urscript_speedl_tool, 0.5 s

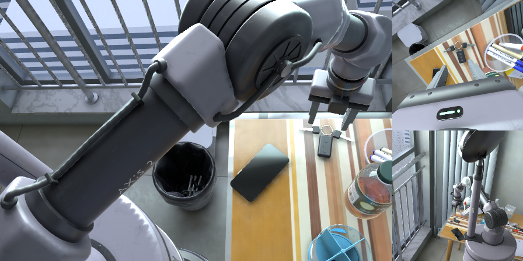R 201 724 395, -1 100 -1, 95 1 -31, 60. Camera 850, -12 87 47, 99 13 0

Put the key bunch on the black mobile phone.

speedl(in_tool([0.000, 0.001, 0.030, 0.00, 0.00, -0.07]), a=5)
rq_move(116)
